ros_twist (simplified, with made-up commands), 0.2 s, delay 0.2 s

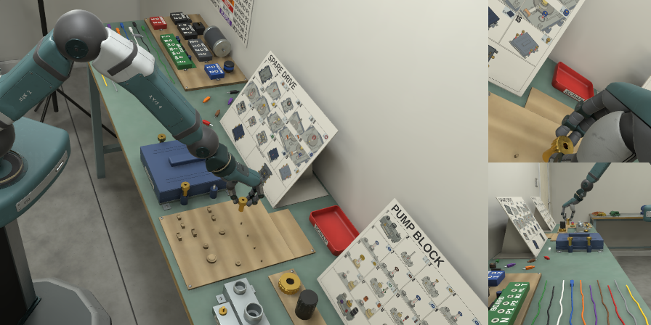R 605 235 118, 3 1 -100, 93 38 3, 17, tips 15 31 124, 24 63 126, 7 63 125. Base. Camera 782 -706 1109, -15 73 -67, 94 30 12

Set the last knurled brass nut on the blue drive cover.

twist: {linear: {x: -0.162, y: 0.147, z: -0.015}, angular: {x: 0.00, y: -0.03, z: 0.36}}
gripper: {position: 0.003}
thumb: {thumb_x: 0.000, thumb_y: 0.000, thumb_z: 0.000}
index: {index_x: 0.000, index_y: 0.000, index_z: 0.000}
middle: {middle_x: 0.000, middle_y: 0.000, middle_z: 0.000}
cmd_vel: {linear: {x: 0.000, y: 0.000}, angular: {z: 0.00}}
